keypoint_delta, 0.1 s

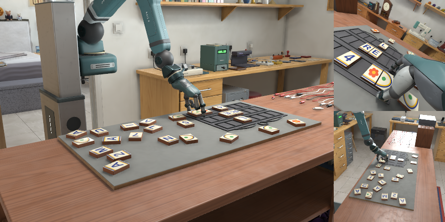R 110 351 1255, 22 96 16, 58 0 -82, 47, tips 15 4 124, 15 90 126, 6 43 73. Base. Camera 384, 0 27 96, 100 1 0

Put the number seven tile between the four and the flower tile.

R497487495505500496498500502t500500500i500500500m500500500 B500500500
